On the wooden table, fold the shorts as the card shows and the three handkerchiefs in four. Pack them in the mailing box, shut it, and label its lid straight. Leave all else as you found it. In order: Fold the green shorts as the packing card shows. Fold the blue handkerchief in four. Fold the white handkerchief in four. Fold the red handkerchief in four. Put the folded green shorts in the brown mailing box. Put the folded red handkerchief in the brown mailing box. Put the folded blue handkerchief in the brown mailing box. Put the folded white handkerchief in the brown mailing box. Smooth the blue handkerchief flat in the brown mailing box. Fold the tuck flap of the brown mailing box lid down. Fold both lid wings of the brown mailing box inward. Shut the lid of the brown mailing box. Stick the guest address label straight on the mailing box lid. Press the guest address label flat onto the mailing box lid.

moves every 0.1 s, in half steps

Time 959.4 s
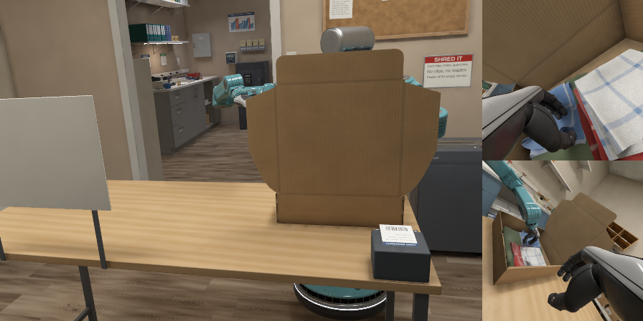C515 R503570625510597476539474412035t515522624i521572625m504572625e469551723 L581623566500600504495496600032t516474623i521428625m504425624e653568590

L499502506t500493499i500507499m500505500
L501502506502500500500t500494499i500506499m500505500
L501502504m500504500
L501502504t500496500i500504500m500504500
L499502504t500499500i500502500
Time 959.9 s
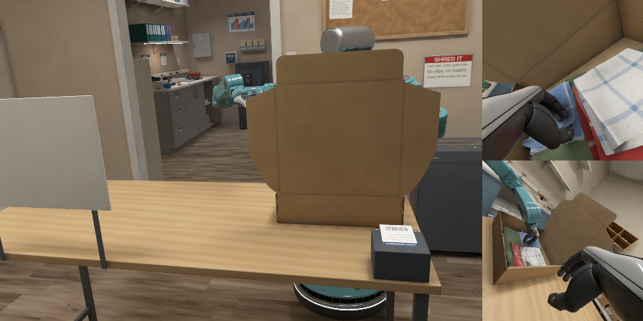C515 R503570625510597476539474412035t515522624i521572625m504572625e469551723 L581623567500600504495496600018t516467622i521435624m504432624e653568590

L499502504t500501501i500500501
Lt500503501m500501501
Lt499504502i500499501
hold
Lm500501500
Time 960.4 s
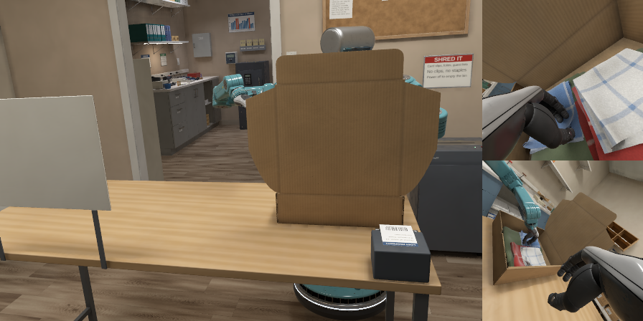C515 R503570625510597476539474412035t515522624i521572625m504572625e469551723 L581623567500600504495496600021t515470624i521435625m504433625e653568590

Lm500502500
L500502500502500500500
L500498500510500500500t500501500m500501500
L500496498518500501500t500503500i500498500m500499500
L500494498525500502500t500506500i500495500m500496500
L500494502527500502500t500503500i500498500m500498500
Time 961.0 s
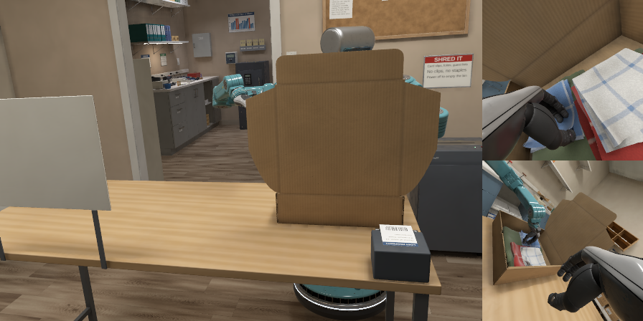C515 R503570625510597476539474412035t515522624i521572625m504572625e469551723 L581622568499598518495482598027t515474624i521432625m504431625e653568590

L501496506523500502500t500507500i500492500m500493500
L500496510514500502500t500502500i500496500m500496500
L500494510t500507500i500491500m500493500
L499492508502500500500t500503500i500495501m500498500
L499484506t500505500i500493500m500497500
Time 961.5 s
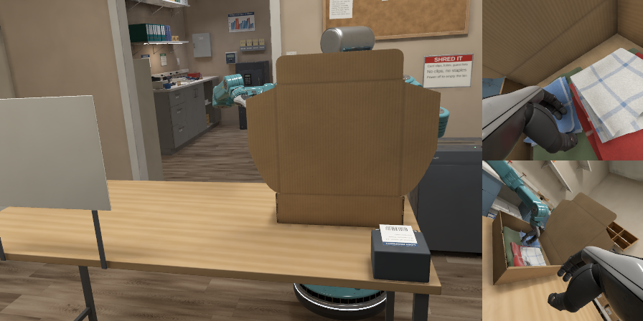C515 R503570625510597476539474412035t515522624i521572625m504572625e469551723 L581620570498596527495473596041t515480624i521423625m504425625e654567590

L501478504i500496500
L500482500i500499500
Li500503500
hold
hold
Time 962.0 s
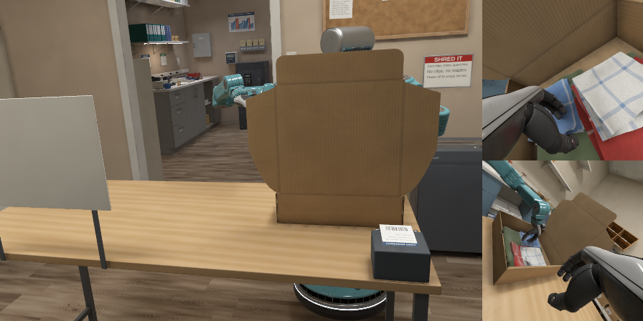C515 R503570625510597476539474412035t515522624i521572625m504572625e469551723 L581617571498596527495473596044t515483624i521423625m504423625e654566590

L499486496496502499500
L501472492490504500500i500501500e503478493
L502464489486504500500
L507464491486504500500
L515458493484508501500
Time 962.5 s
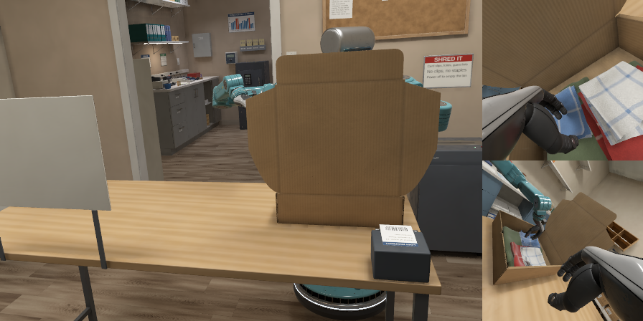C515 R503570625510597476539474412035t515522624i521572625m504572625e469551723 L582609568499599517499483599044t515483624i521424625m504423625e655562588

L526452496484510501500
L532450499484512501500
L534450498484512501500
L532448499482510501500
L532448499484510501500
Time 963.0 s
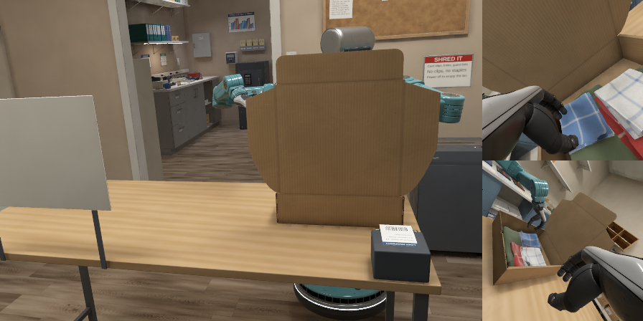C515 R503570625510597476539474412035t515522624i521572625m504572625e469551723 L590596567499600501509499600044t515483624i521424625m504423625e665556588

L532448497484512501500e545468505
L534450496484512501500
L534450498484510503500
L530454499484510503500
L518470499
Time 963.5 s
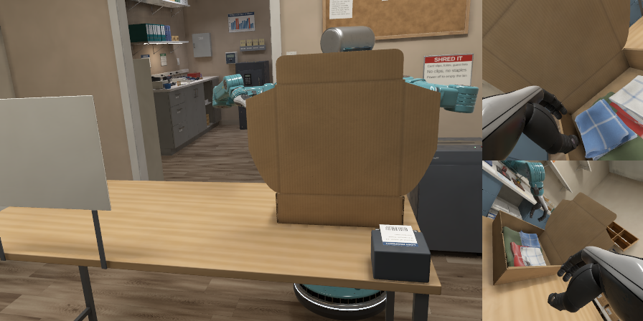C515 R503570625510597476539474412035t515522624i521572625m504572625e469551723 L598583566497599487519514597044t515483624i521424625m504423625e676549590

hold
L500498500500500498500
hold
hold
L495464495496502501500t500501500i500499500
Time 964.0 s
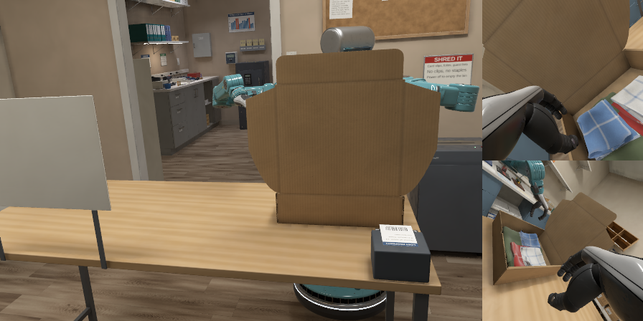C515 R503570625510597476539474412035t515522624i521572625m504572625e469551723 L598582566498599486519514597044t515483624i521424625m504423625e677548590

L490428489492502503500m500499500
L488410490492502503500e488452498
L488412490492502501500t500502500i500499500m500499500e490448500
L488412490490502502500i500499500m500499500
L488410490490504502500i500498500m500499500
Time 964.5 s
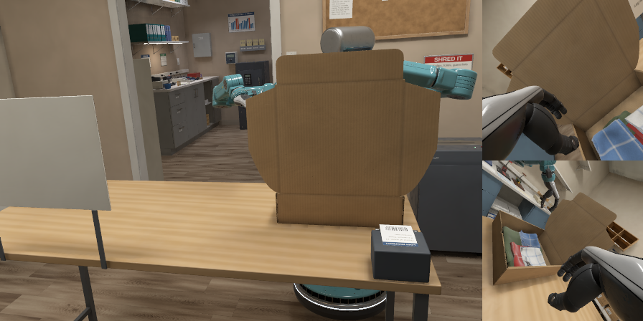C515 R503570625510597476539474412035t515522624i521572625m504572625e469551723 L595558563495597478521523595047t515484624i521422625m504422625e674537590

L488410490490504502500i500499500
L488412490490502504500t500501500i500499500m500499500
L488412490490502504500i500499500m500499500
L490412487490502502500
L487414484492502501500e482452511
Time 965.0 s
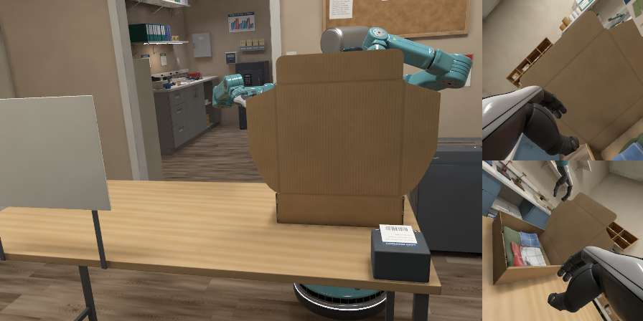C515 R503570625510597476539474412035t515522624i521572625m504572625e469551723 L592536560493595471523530593049t515485624i521421625m504421625e669526591

L486418478494500501500
L484418474494500501500
L484418474494500503500
L486418474494500503500
L486418474494500501500
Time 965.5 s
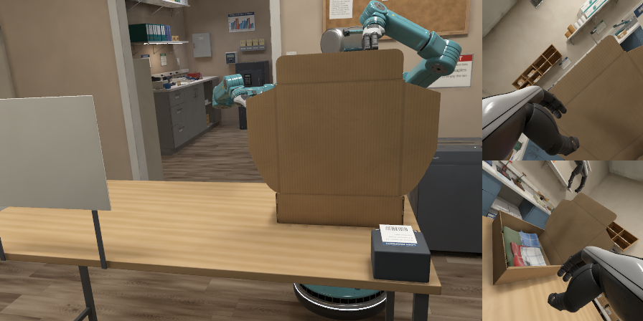C515 R503570625510597476539474412035t515522624i521572625m504572625e469551723 L588512553491594466522535591049t515485624i521421625m504421625e661515594

L483420472494500501500
L483426472494500501500
L486450462
L486476452
L485490446
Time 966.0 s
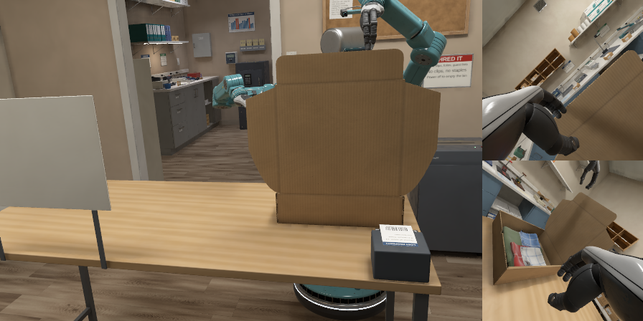C515 R503570625510597476539474412035t515522624i521572625m504572625e469551723 L584499542491593464523537590050t515485624i521421625m504421625e650507598

L485494444
L485494446
L485492446
L485492446
L486492450
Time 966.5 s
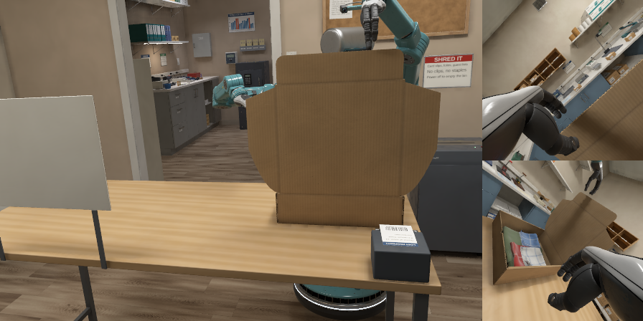C515 R503570625510597476539474412035t515522624i521572625m504572625e469551723 L581497529491593465523536590050t515485624i521421625m504421625e638506602

L491496469
L496498488
hold
hold
hold
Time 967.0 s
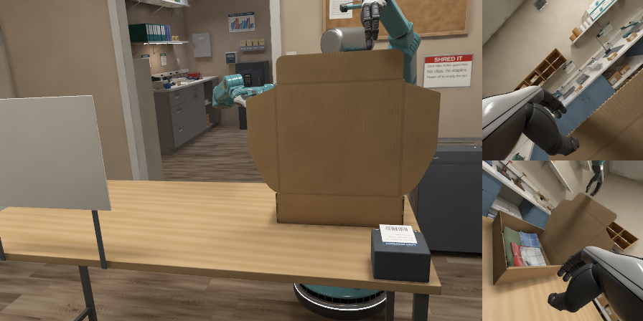C515 R503570625510597476539474412035t515522624i521572625m504572625e469551723 L579496525491593464522537590050t515485624i521421625m504421625e632504605

hold
L500514500t501498500i500502500m500502500
L500528500502500500500t501496500m500501500
L502536498504500499500t500498500m500502500e529516479
L500534498t500496500i500505500m500505500
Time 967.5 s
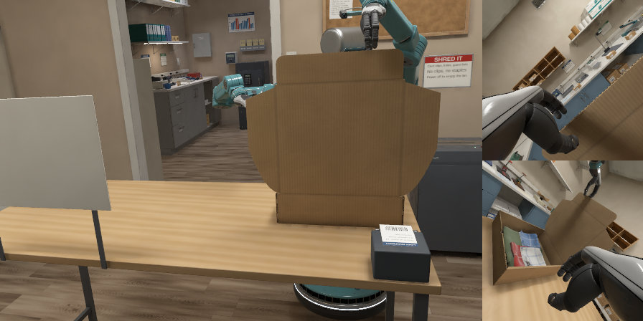C515 R503570625510597476539474412035t515522624i521572625m504572625e469551723 L579502525492593465523536591045t515483624i521423625m504422625e636507601

L500534498504500499500t500496500
L500532498i500505500m500505500
L500520498t500499500i500501500m500501500
Lt500494500i500503500m500502500
Lt500501500i500500501m499500500
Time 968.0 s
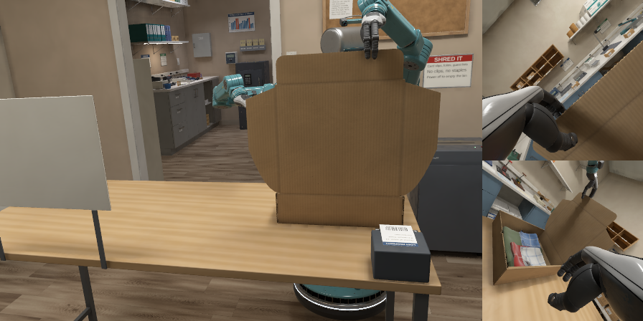C515 R503570625510597476539474412035t515522624i521572625m504572625e469551723 L580507525492594466523535591035t515478624i521428625m504428625e639511598

Lt500496500i500503500m500502500
Lt500501500i500499500m500500501
Lt500496500i500506499m500505500
Lt500496500i500505500m500505500
Lm500506499
Lt500496500i500504500m500505500
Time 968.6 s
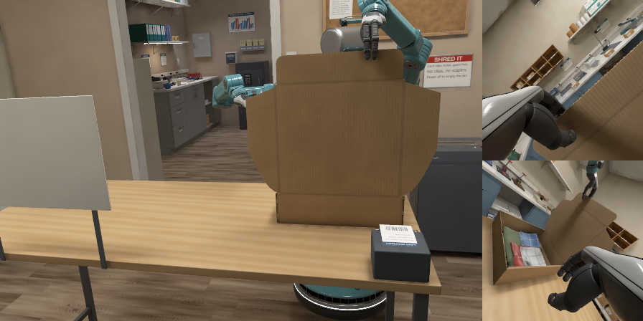C515 R503570625510597476539474412035t515522624i521572625m504572625e469551723 L579507525492594466523535591025t516474624i521434625m504434625e639511598

Lt500496500i500505500m500505500
Li500505500m500505500
Lt500496500i500505500m500505500
Lt500496500i500505500m500505500
L500502500i500505500m500505500
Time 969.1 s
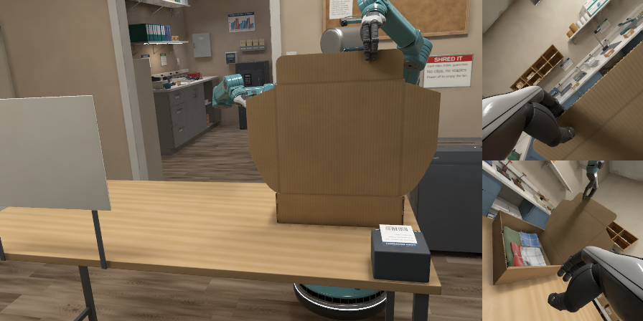C515 R503570625510597476539474412035t515522624i521572625m504572625e469551723 L579507525492594466523535591012t516468624i521441625m504441625e639510598

Lt499496500i500505500m500505500
Lt499496500i500505500m500505500
Lt500496500i500506500m500505500
Lt500496500m500505500
Lt500495500
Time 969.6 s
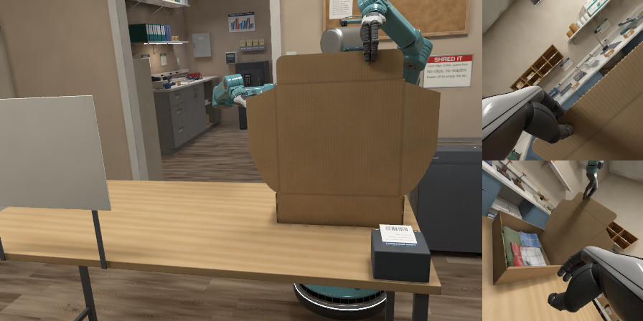C515 R503570625510597476539474412035t515522624i521572625m504572625e469551723 L579507525492594466523535591001t515464625i521447626m504448626e639511598

Lt500496499i500504499m500501499
L500500500t501489496i499508497m501503498
Lt502483492i499512494m501505496
Lt502482493i499512494
Lt502481493i499512495m500506497
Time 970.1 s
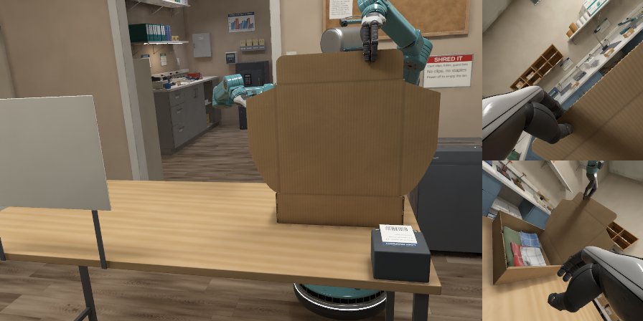C515 R503570625510597476539474412035t515522624i521572625m504572625e469551723 L579508525492594467523534591000t515462624i521449625m505449625e639511598

hold
hold
L500496500
L498496500
hold
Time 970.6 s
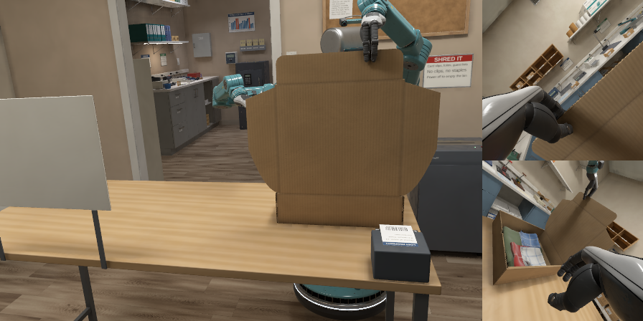C515 R503570625510597476539474412035t515522624i521572625m504572625e469551723 L579507525492594467523534591000t515462624i521449625m504449625e639511598

L500496502
hold
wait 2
L503498508490500504500
L505500517481500505500
L508504521477500506500
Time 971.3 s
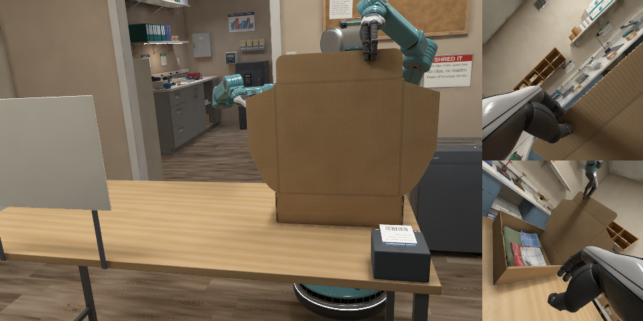C515 R503570625510597476539474412035t515522624i521572625m504572625e469551723 L580507526490591460522541589000t515462624i521449625m504449625e645512596

L506504521475500506500
L504506522475500506500
L506506523473500507500
L506510521473500507500
L505514519473500507500
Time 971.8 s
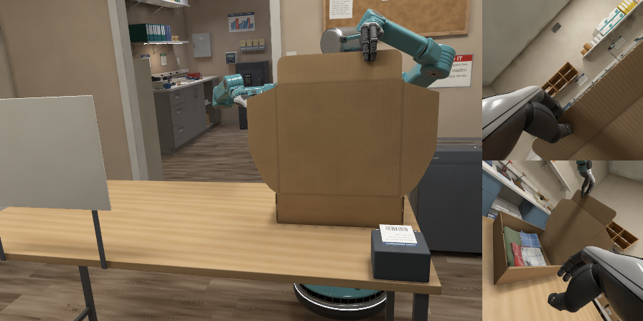C515 R503570625510597476539474412035t515522624i521572625m504572625e469551723 L581508532486578440519562576000t515463624i522449626m504449625e657518593

L505518517473502507500e539524494
L505522517473502507500e536524494
L504526513473500507500e529526493
L504528510475500506500
L501524504484500503500
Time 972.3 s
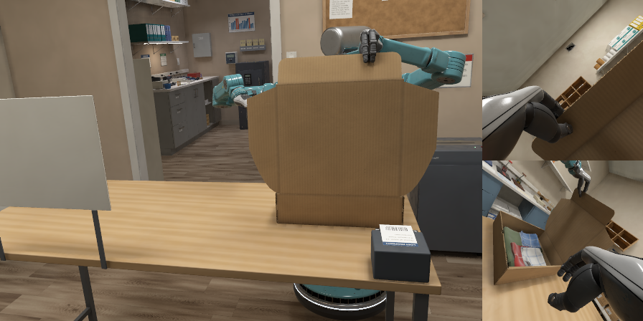C515 R503569625510596476539474412035t515522624i521572625m504572625e470550723 L582510537480560422514580558000t515462624i522448626m504448625e666524591

hold
hold
hold
Lt503483494i498514494
L499518496494500501500
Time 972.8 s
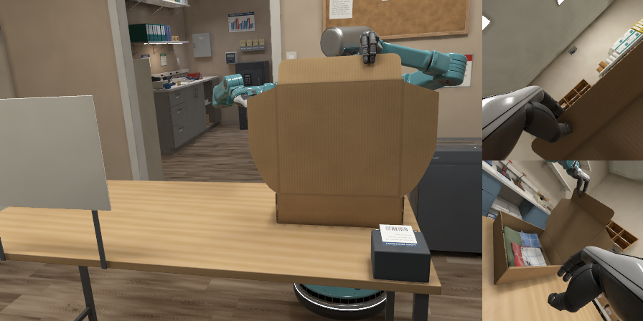C515 R503570625510597476539474412035t515522624i521572625m504572625e470550723 L582510537480557421514582556000t515461624i521448626m504448625e666525591

L500526502484498503500
L503532506476498504500
L503536504474500504500
L502538502477500506500
L502538500479498506500
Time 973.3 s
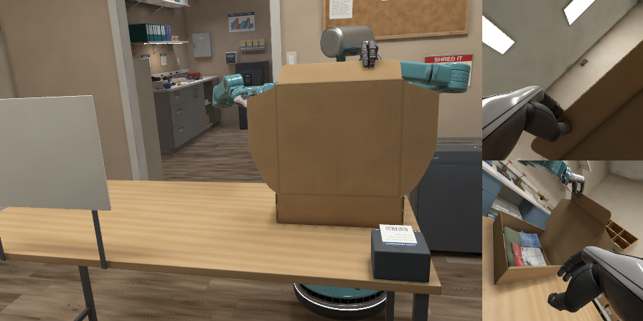C515 R503570625510597476539474412035t515522624i521572625m504572625e470550723 L583514540477537410509593536000t515459624i520447626m504447626e669532590

L500538500478498504500t502486494i499516493m501509496
L500540498480498503500e503528495
L501540496481500505500
L501538494481500505500
L501536494480498503500
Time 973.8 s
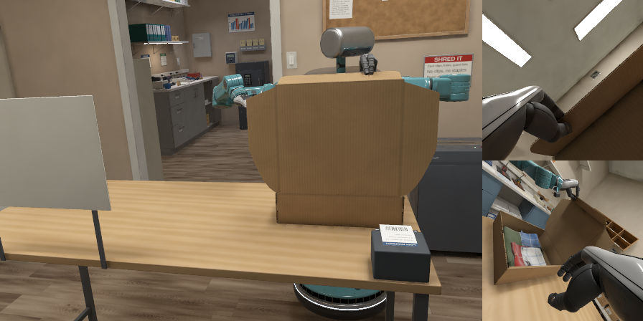C515 R503570625510597476539474412035t515522624i521572625m504572625e469551723 L583520541475516405504599516000t514461623i517448625m505448625e670540589

L501536494480498503500
L501530492484498503500
L501522492
L501514492500498500500
hold
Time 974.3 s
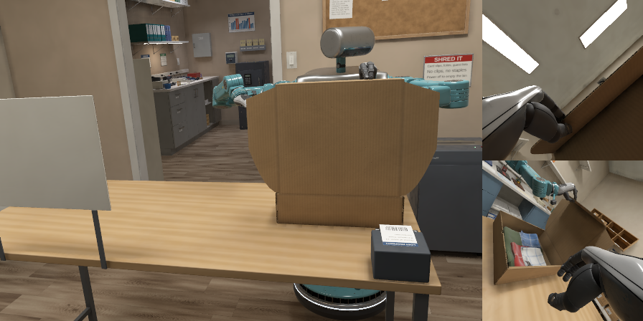C515 R503570625510597476539474412035t515522624i521572625m504572625e469551723 L583523541475506403501600505000t514461624i517449625m505448625e669545588

hold
L500518490494498501500e496506499
L500528488485498505500e494518499
L500534486481498505500e488526498
L499534484480498503500
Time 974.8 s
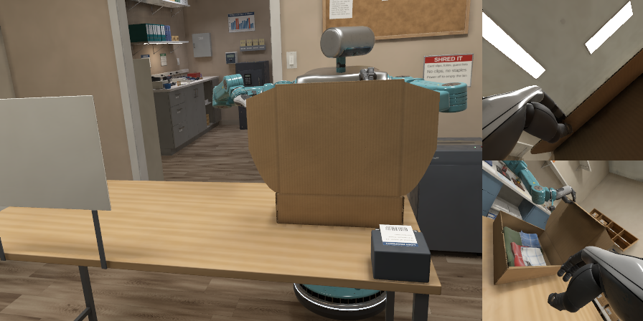C515 R503570625510597476539474412035t515522624i521572625m504572625e469551723 L583526541475493403498600493000t514461624i517449625m505448625e668547588

L499532484480498503500
L499530484483498505500
L499528484485498505500
L499526484486498502500
L499526484490498502500
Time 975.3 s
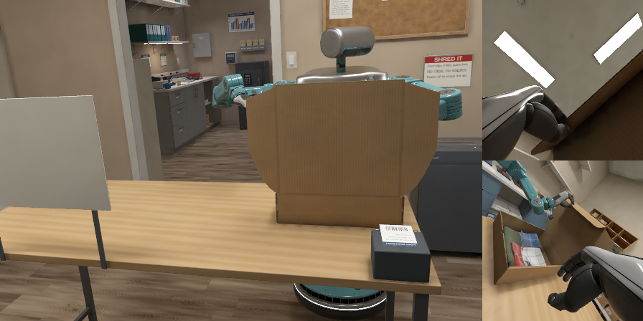C515 R503570625510597476539474412035t515522624i521572625m504572625e469551723 L582530539476475406494597476000t515462624i517449625m505448625e664553588

L500524486496498501500t501483494
L500520488500498500500
hold
hold
hold
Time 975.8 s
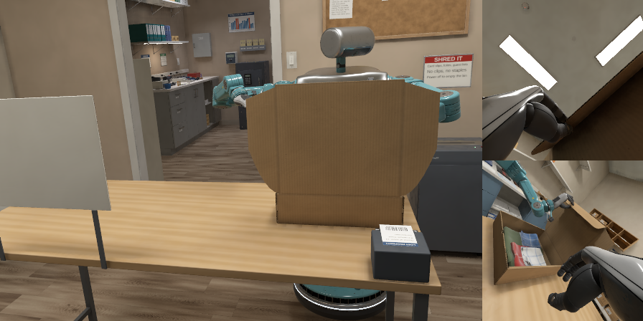C515 R503570625510597476539474412035t515522624i521572625m504572625e469551723 L582531538476472407493596473000t514462624i517448625m505447626e663555588

L502508500513498496500t501491497i502509497m500504498
L501504506525498494500t500501500i500501500m500501500e518486501
L502498510533498491500i500499500m500499500
L501492508537498490500i499502499m500501499
L501486504537498490500t500501500i500502499m500501499
